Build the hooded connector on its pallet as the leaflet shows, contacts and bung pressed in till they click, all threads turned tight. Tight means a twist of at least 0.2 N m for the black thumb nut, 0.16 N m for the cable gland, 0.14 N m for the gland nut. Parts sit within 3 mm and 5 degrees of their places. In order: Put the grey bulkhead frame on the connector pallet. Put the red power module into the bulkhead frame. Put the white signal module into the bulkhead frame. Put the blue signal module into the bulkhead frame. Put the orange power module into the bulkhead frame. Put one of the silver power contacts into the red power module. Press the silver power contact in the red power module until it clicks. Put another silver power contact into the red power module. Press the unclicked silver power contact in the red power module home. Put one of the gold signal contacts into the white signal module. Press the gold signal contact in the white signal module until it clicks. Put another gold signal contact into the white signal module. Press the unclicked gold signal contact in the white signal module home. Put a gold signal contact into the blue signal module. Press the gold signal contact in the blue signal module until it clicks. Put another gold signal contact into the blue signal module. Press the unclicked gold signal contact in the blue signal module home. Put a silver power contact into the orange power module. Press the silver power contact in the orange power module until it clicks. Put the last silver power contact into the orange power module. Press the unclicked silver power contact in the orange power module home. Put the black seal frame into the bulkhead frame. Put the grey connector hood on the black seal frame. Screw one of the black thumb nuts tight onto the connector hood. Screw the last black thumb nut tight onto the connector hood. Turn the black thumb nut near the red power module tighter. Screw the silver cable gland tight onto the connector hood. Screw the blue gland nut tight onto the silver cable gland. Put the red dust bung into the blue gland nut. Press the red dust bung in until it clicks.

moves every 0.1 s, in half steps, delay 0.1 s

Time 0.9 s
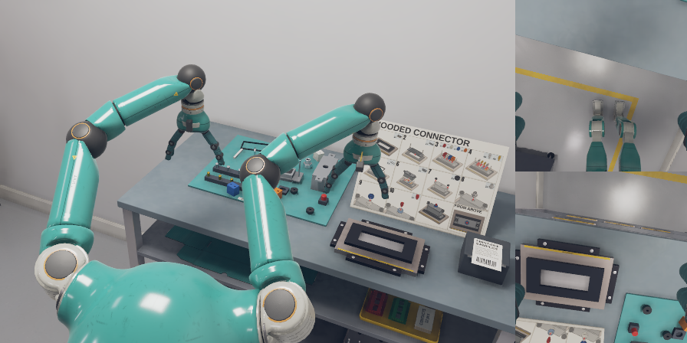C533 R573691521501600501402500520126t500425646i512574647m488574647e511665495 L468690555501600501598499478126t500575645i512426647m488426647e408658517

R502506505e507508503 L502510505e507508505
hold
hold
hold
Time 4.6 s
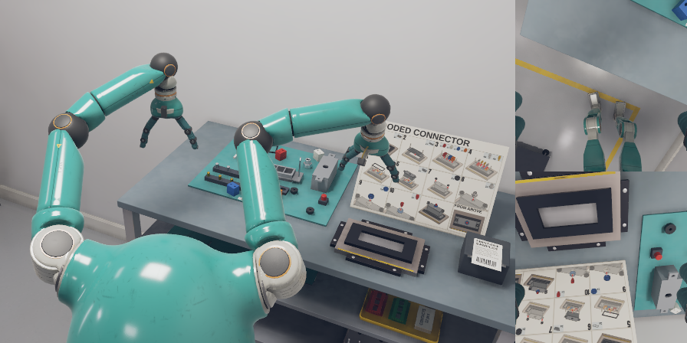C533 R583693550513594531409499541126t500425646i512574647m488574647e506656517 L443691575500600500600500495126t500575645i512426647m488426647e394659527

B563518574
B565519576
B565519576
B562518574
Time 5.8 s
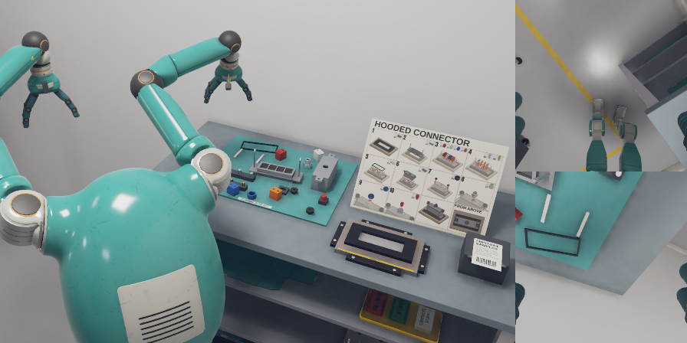C533 R485693655497594533400500491126t500425646i512574647m488574647e431656589 L351691608501600500590499544126t500575645i512426647m488426647e329659540

hold
hold
hold
hold
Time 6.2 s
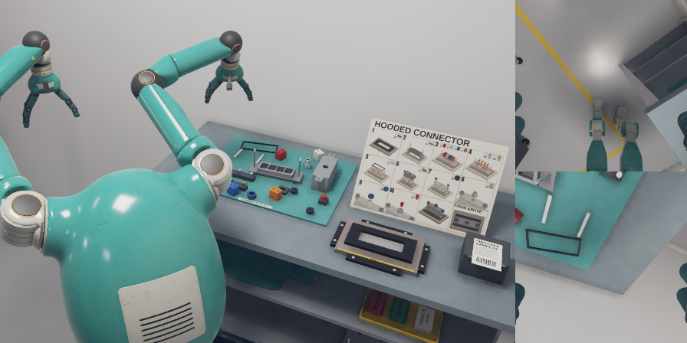C533 R486692654497594534400500491126t500425646i512574647m488574647e431655589 L352691607500600500590500544126t500575645i512426647m488426647e329659541

hold
hold
R513508495497490497500t500504500i500496500m500496500
R528520490494480493500t500512500i500488500m500488500
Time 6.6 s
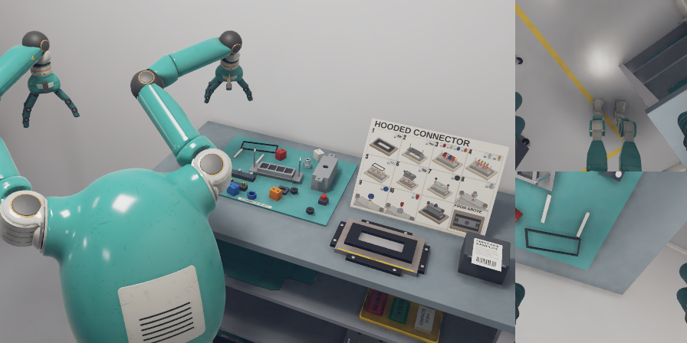C533 R486693653497594533401501488126t500426646i512573647m488573647e432655590 L352691607500600500590500544126t500575645i512426647m488426647e329659541

R546532483491468490500
R562540477488456486500t500510499i500489499m500489499
R576550470486446483500t500507500i500489500m500489500
R584556466484438482500t500506500i500489500m500489500
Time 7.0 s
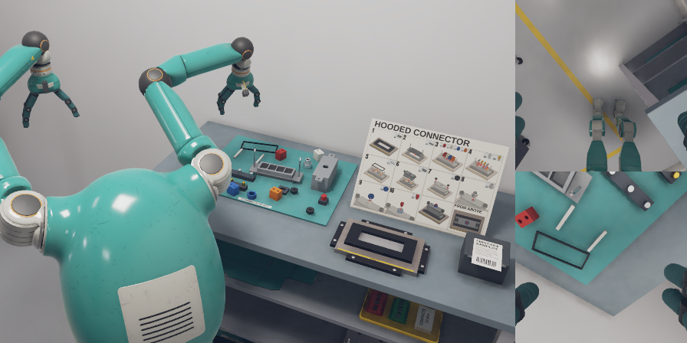C533 R497700649497597526407507463104t500439646i512559647m488559647e436655593 L352691607500600500590500544126t500575645i512426647m488426647e329659541

R587560465480434485500t500506500i500488500m500488500
R589558466481434488500t500506500i500490500m500490500
R581554467483440488500t500507500i500495500m500495500
R571546472486446492500t500508500i500497500m500497500e552506527
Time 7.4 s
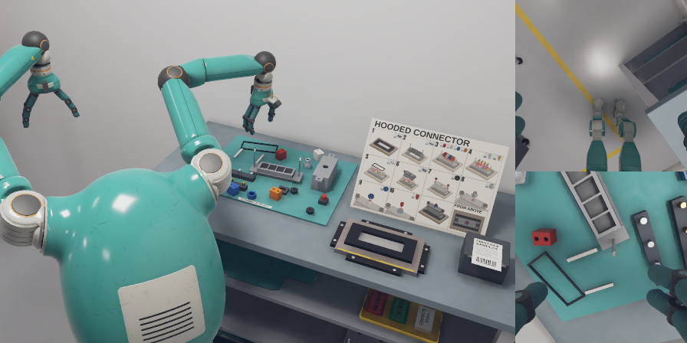C533 R518714640498600509439507421082t500447646i512545647m488545647e451657603 L352691607500600500590500544126t500575645i512426647m488426647e329659541

R558538477487454494500t500503500i500499500m500499500e546502520
R547530481491464496500t500504500i500493500m500493500
R534524486493474497500t500501500i500499500m500499500
R521514492494484498500i500499500m500499500
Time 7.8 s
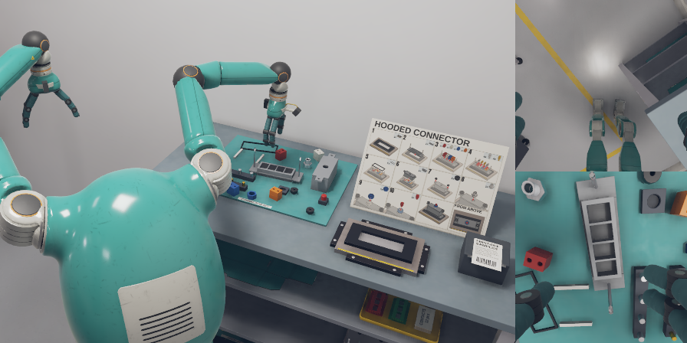C533 R528721636500600501464501407073t500452646i512542647m488542647e460658607 L352691607500600500590500544126t500575645i512426647m488426647e329659541

R511506496498492499500t500510499i500494499m500494499
R503502499t500503500i500501500m500501500
R500500500500500500500
hold
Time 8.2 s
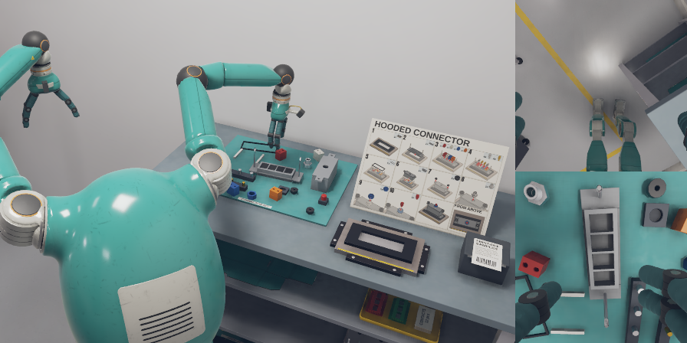C533 R530722635500600501467500405067t500457646i512540646m488540646e461658607 L352691607500600500590500544126t500575645i512426647m488426647e329659540

R500502500i500502500m500502500
R500516500
R501532498
R501552498
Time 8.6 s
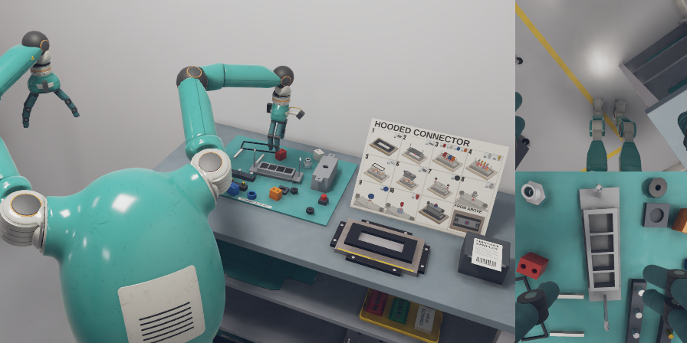C533 R530724635500600500467500405071t500455646i512543647m488543647e461659607 L352691607500600500590500544126t500575645i512426647m488426647e329659541

R501568498
R501576498
R501574498
R501564498
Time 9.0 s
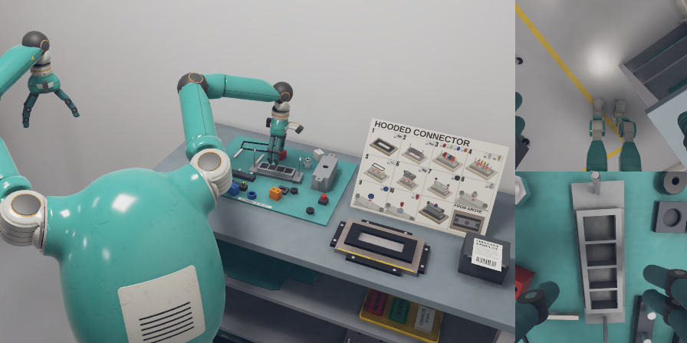C533 R530739635500600500467500406071t500455646i512543647m488543647e461665610 L352691607500600500590500544126t500575645i512426647m488426647e329659541

R500554500
R500538500
R498526499
R500512500
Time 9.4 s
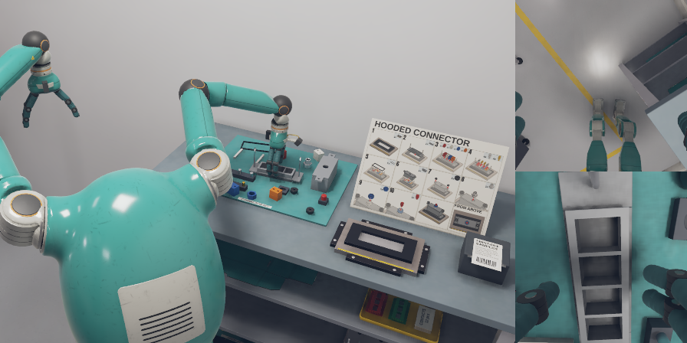C533 R530749634500600500467500406071t500455646i512543647m488543647e462672612 L352691607500600500590500544126t500575645i512426647m488426647e329659540

R500504500
R500500500
Rt500504500i500496500m500496500
Rt500505500i500495500m500495500
Ri500495500m500495500
Rt500505500i500495500m500495500
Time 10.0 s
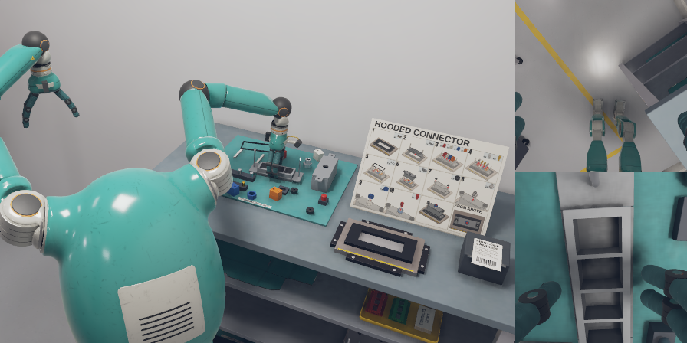C533 R530750634500600500467500406064t500459646i512540647m488540647e462672612 L352691607500600500590500544126t500575645i512426647m488426647e329659540

Rt500505500i500495500m500495500
Rt500505500i500495500m500495500
Rt500505500i500495500m500495500
Rt500505500i500495500m500495500
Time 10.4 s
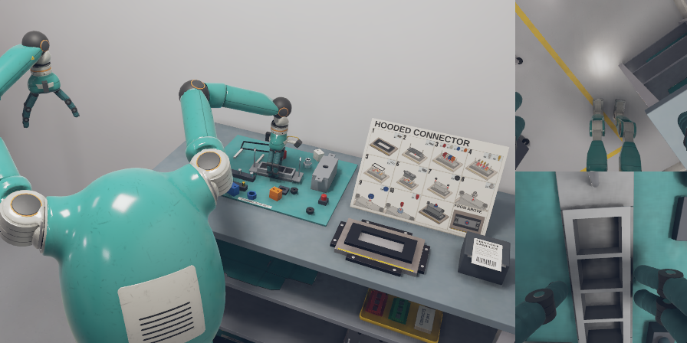C533 R530750634500600500467500406055t500464646i512535647m488535647e462672612 L352691607500600500590500544126t500575645i512426647m488426647e329659541

Rt500506500i500495500m500495500
Rt500506500i500495500m500495500
Rt500501500i500499500m500499500
Rt500511497i500492498m500492498
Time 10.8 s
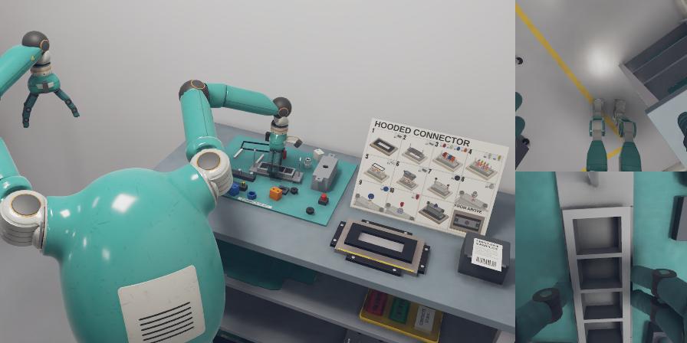C533 R530750634500600500467500406044t500470646i512530647m488530647e462672612 L352691607500600500590500544126t500575645i512426647m488426647e329659541

Rt500521493i500484496m500484496
Rt500528489i500478493m500478493
Ri500479494m500479494
Rt500527490i500478494m500478494
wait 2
R500492500
R500484500
R500474500
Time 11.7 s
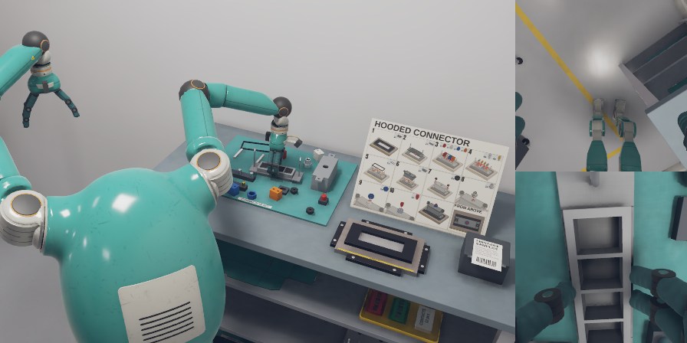C533 R530749635500600500467500406042t500471645i512530646m488530646e462671612 L352691607500600500590500544126t500575645i512426647m488426647e329659541

R500466500
R500462500
R498464499
R500478500
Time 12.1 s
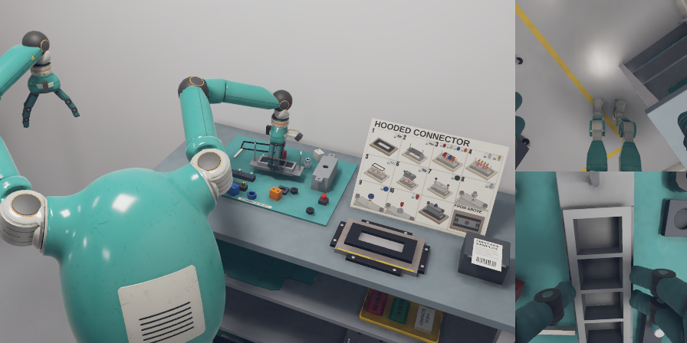C533 R530742634500600500467500406042t500471645i512530646m488530646e461668611 L352691607500600500590500544126t500575645i512426647m488426647e329659540

hold
hold
hold
R502482490
R509464480
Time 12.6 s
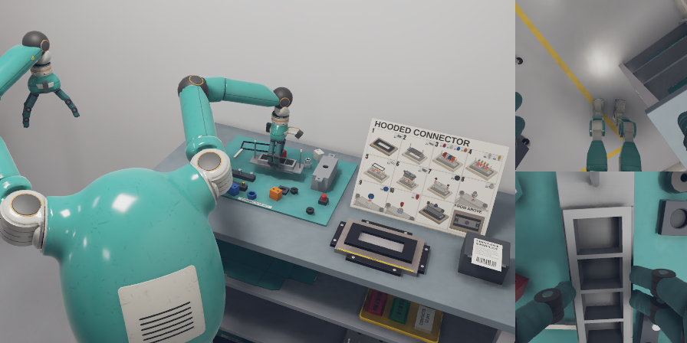C533 R530741635500600500467500406042t500471645i512530646m488530646e461668611 L352691607500600500590500544126t500575645i512426647m488426647e329659541

R517448461500502500500
R527442442
R535446424
R540458411498502499500e527458488
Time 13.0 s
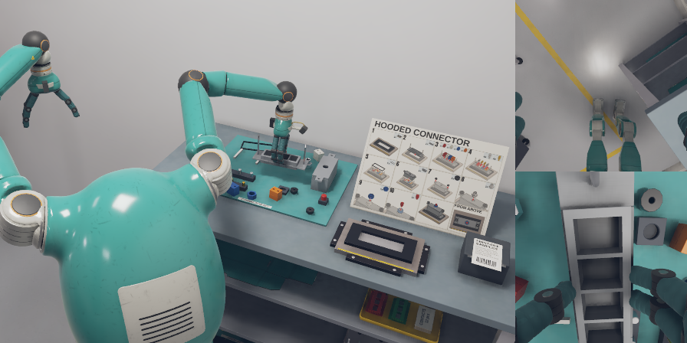C533 R533732627500600500466500406042t500471645i512530646m488530646e462661609 L352691607500600500590500544126t500575645i512426647m488426647e329659541

R544472403
R547486400499502502500
R551498400499502502500
R558498405
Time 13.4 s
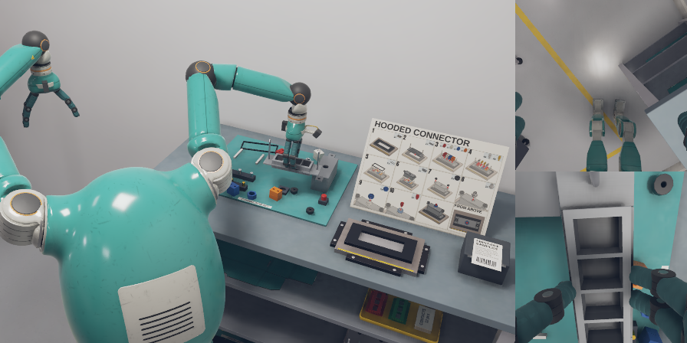C533 R543725606500600500465500406042t500471645i512530646m488530646e470654607 L352691607500600500590500544126t500575645i512426647m488426647e329658540

R564498408498502499500
R568498412498504499500
R573498416
R578498420498502499500
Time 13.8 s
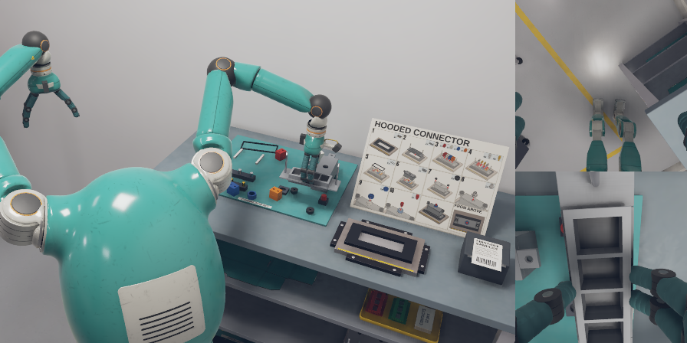C533 R558725584500600500463500407042t500471645i512530646m488530646e491650604 L352691607500600500590500544126t500575645i512426647m488426647e329658540

R583498423498502499500
R586498426
R585500428500502500500
R584502427
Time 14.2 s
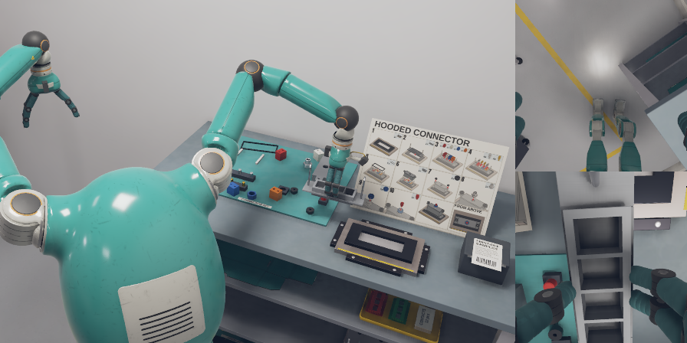C533 R576725568499600499462499407042t500471645i512530646m488530646e513651597 L352691607500600500590500544126t500575645i512426647m488426647e329658540

R583510429501504498500
R583520429
R574530434498502499500
R563540444
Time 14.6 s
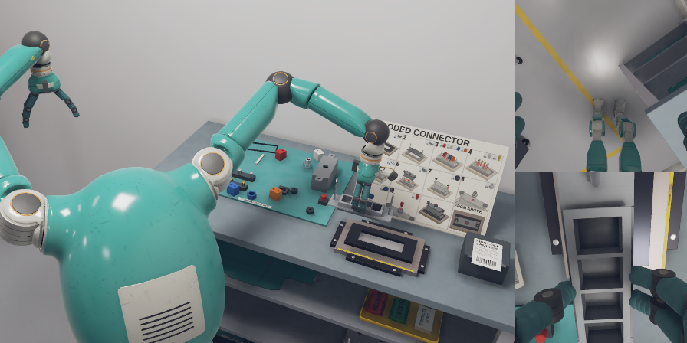C533 R592728554499600500460499408042t500471645i512530646m488530646e528655590 L352691607500600500590500544126t500575645i512426647m488426647e329658540

R551544457
R538542468501502498500
R524532480
R514520488
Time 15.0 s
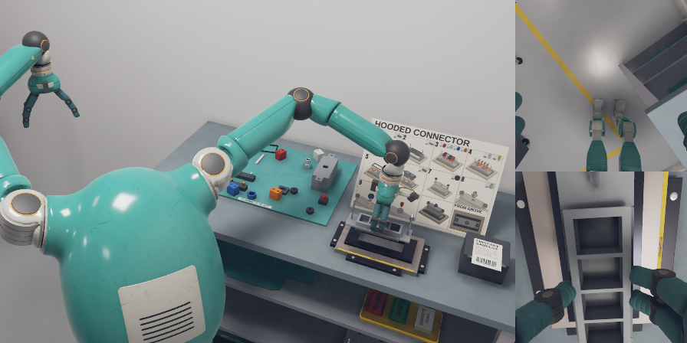C533 R604738543499600499459499409042t500471645i512530646m488530646e542663580 L352691607500600500590500544126t500575645i512426647m488426647e329658540

R507508494
hold
hold
hold
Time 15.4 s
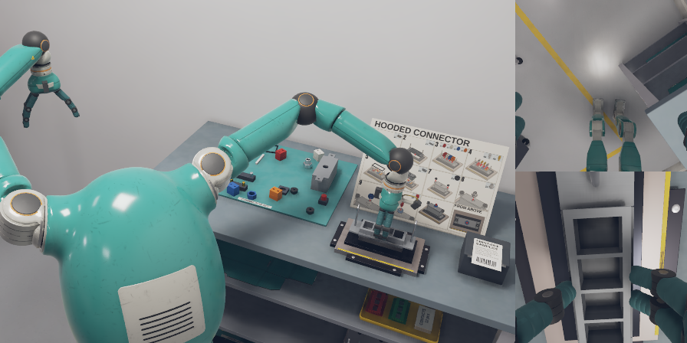C533 R605740542500600499459499409042t500471645i512530646m488530646e543664579 L352691607500600500590500544126t500575645i512426647m488426647e329658540

hold
R499498502
R501500503
R504504506501500498500
R503508503
R501508503e499508502
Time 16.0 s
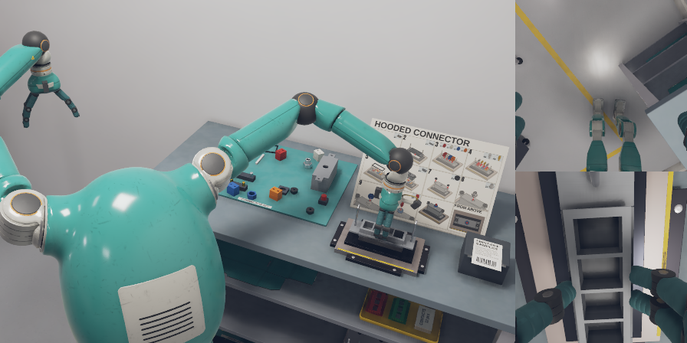C533 R605741543500600499459500409042t500471645i512530646m488530646e543664579 L352691607500600500590500544126t500575645i512426647m488426647e329658540

R500506500
R500506500
R499506497
R498508499
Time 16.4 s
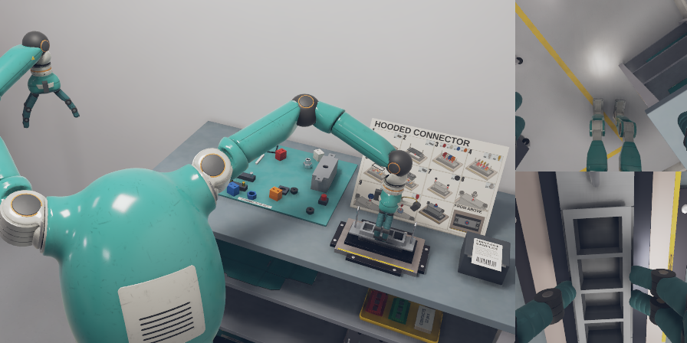C533 R606743543500600500459500409042t500471645i512530646m488530646e543665579 L352691607500600500590500544126t500575645i512426647m488426647e329659540

R498506499
R500506500
R500506500
R500506500
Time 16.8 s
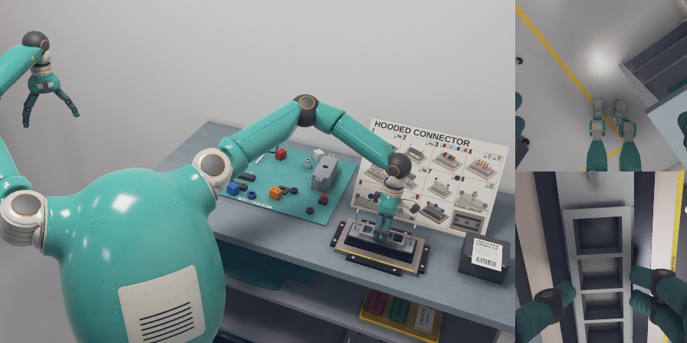C533 R606745543500600500459500409042t500471645i512530646m488530646e544666578 L352691607500600500590500544126t500575645i512426647m488426647e329659541

R500506500
R500504500
R500502500
hold
